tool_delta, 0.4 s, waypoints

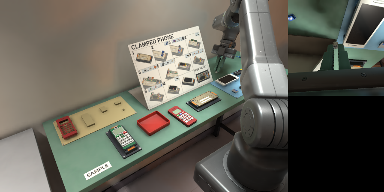R 372 532 964, -28 91 -31, 75 0 -66, 8. Base. Camera 594, -2 58 81, 100 4 0

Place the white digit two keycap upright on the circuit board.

R441529525488500476501 B500500500
